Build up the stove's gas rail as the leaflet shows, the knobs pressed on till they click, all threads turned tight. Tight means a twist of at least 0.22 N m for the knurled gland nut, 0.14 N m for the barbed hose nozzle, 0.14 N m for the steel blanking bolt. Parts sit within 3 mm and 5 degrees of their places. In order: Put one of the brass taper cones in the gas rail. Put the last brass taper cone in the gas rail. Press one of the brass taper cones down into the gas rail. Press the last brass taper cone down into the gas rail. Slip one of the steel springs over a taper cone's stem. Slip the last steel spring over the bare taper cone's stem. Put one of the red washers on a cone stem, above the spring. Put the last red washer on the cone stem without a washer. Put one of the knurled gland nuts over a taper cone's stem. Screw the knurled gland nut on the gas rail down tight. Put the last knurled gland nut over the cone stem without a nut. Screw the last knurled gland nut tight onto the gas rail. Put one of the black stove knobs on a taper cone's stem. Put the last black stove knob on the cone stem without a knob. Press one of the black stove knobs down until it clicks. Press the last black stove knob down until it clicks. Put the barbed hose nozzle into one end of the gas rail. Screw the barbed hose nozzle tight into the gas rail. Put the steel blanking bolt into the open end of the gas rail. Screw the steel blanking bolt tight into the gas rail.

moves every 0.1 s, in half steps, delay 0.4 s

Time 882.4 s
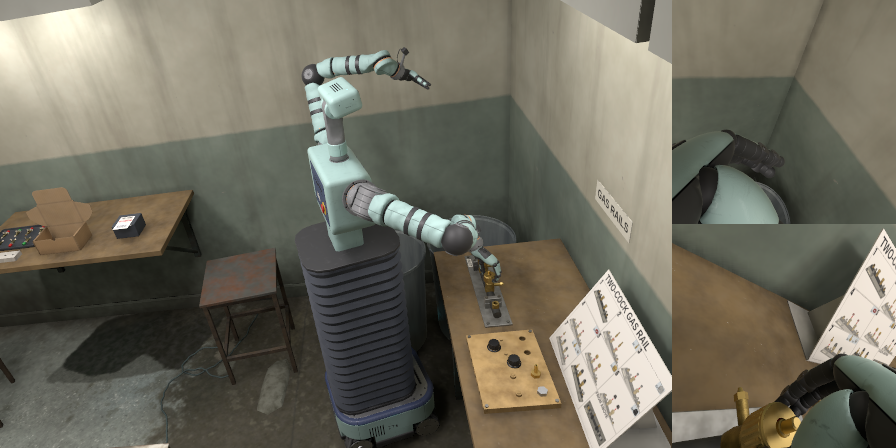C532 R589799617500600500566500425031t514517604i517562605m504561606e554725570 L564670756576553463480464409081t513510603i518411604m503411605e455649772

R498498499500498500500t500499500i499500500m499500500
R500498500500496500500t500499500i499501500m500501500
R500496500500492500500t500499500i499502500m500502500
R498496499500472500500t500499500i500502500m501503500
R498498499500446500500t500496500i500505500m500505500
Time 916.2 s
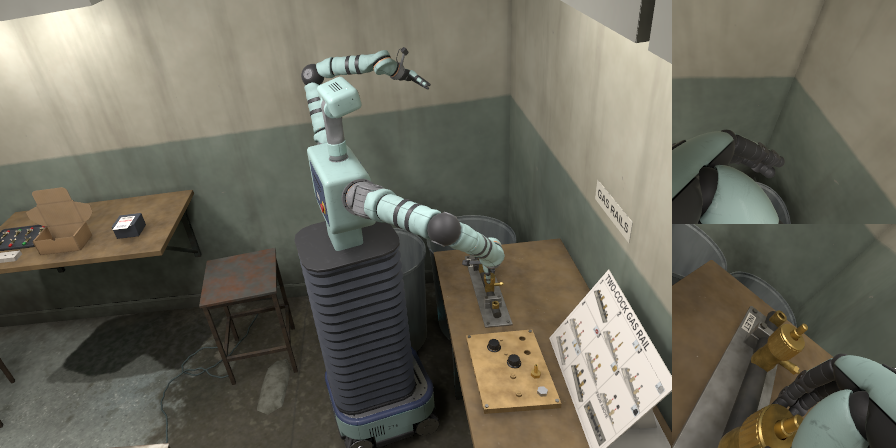C532 R589800617499600500541501591030t513517604i518559605m504559605e546705560 L563670756576553463480464409081t513510603i518411604m503411605e455649772

R497498497
hold
hold
R497498497498502499500
R498498499498514499500e503498505
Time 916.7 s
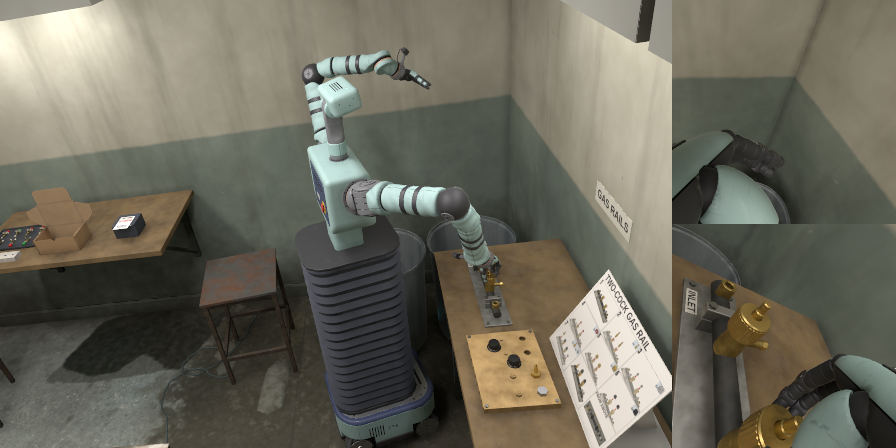C532 R590800617500600501574499567030t513516604i518559605m504559605e554693570 L564671756576553463480464409081t513510603i518411604m503411605e455649772

R498498499500528500500
R498496499500536500500e505500507
R500498497500536500500
R500498497500536500500e503504500
R498498499500536500500e503514500
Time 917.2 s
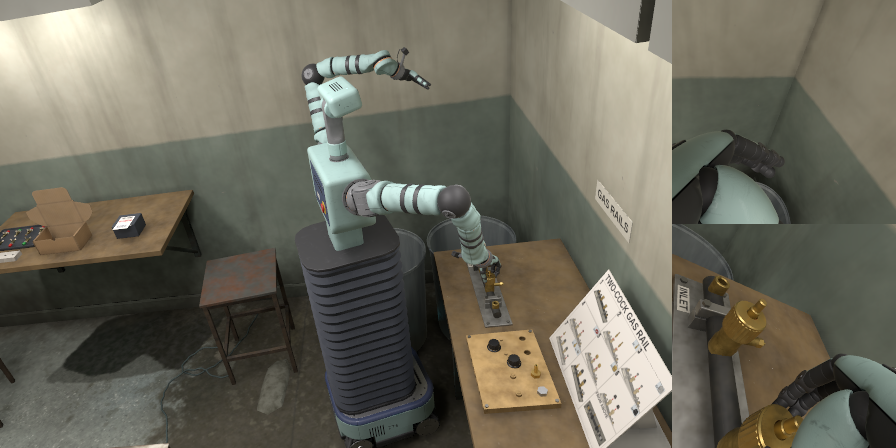C532 R590800617500600501578499562030t513516604i518559605m504559605e554692571 L564671756576553463480464409081t513510603i518411604m503411605e455649772

R498498499500536500500e501514496
R498498496500536500500e499518494
R498498496500536500500e499520494
R498498496500536500500
R498498496500538500500e504520501
